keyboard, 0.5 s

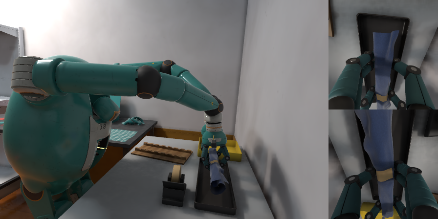R 213 346 772, 11 99 -2, -97 11 20, 13, tips 0 -15 145, 12 14 146, -12 15 146. L 230 345 880, 12 99 -3, 97 -13 -20, 8, tips 0 13 145, 12 -13 146, -12 -12 146. Base. Camera 420, 1 17 99, 100 -5 0

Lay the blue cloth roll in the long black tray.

R> d1 f18 w1 x13 thumb 0 1 -1 L> d1 f18 x8
